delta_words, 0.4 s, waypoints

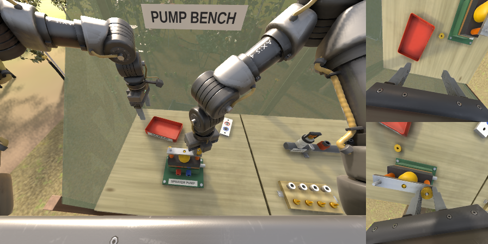R 64 455 230, 0 100 0, 94 0 35, 27. L -172 392 400, 0 100 0, -9 0 -100, 78. Base. Head 0 50. Camera 649, 0 77 64, 100 0 0

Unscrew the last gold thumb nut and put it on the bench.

R right 0 tipaway 0 open 12 L right 0 B500500500
